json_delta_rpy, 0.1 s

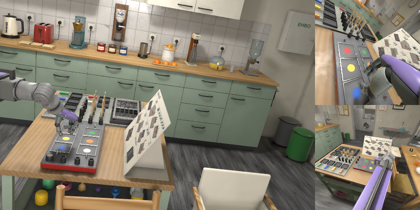R 600 -184 956, 1 0 -100, 88 47 1, 29, tips 15 26 122, 24 70 123, 6 70 123, -9 31 78, -18 32 70. Base. Camera 496 -1395 1580, 36 87 -34, 93 -33 17

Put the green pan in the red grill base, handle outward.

{"arm": {"position": {"x": 4.0, "y": 24.0, "z": -0.9}, "rotation": {"roll": 0.0, "pitch": 0.1, "yaw": 3.6}}}
